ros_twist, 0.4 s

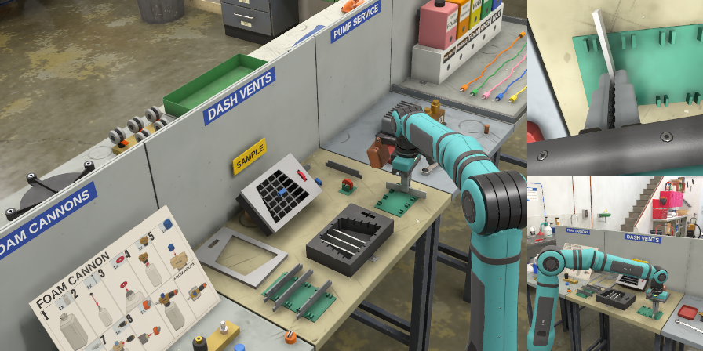R 627 -314 30, 0 0 -100, -36 93 0, 3. Camera -452 914 1234, 68 -46 -58, -60 -79 -8

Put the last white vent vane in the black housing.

twist: {linear: {x: -0.003, y: 0.008, z: 0.039}, angular: {x: 0.00, y: 0.00, z: 0.00}}
gripper: {position: 0.000}
